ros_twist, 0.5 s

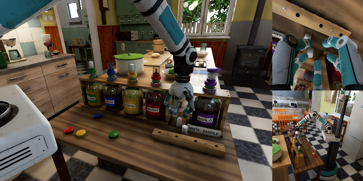R 649 -127 134, -1 0 -100, 17 99 0, 47, tips 0 -32 146, 29 -10 147, 18 25 146, -18 26 147, -30 -9 147. Base. Camera 117 -390 491, 65 65 -40, 69 -72 -3

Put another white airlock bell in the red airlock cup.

twist: {linear: {x: 0.054, y: -0.043, z: -0.061}, angular: {x: 0.00, y: 0.00, z: 0.00}}
gripper: {position: 0.047}
thumb: {thumb_x: 0.000, thumb_y: 0.000, thumb_z: 0.000}
index: {index_x: 0.000, index_y: 0.000, index_z: 0.000}
middle: {middle_x: 0.000, middle_y: 0.000, middle_z: 0.000}
ring: {ring_x: 0.000, ring_y: 0.000, ring_z: 0.000}
little: {little_x: 0.000, little_y: 0.000, little_z: 0.000}
cmd_vel: {linear: {x: 0.000, y: 0.000}, angular: {z: 0.000}}
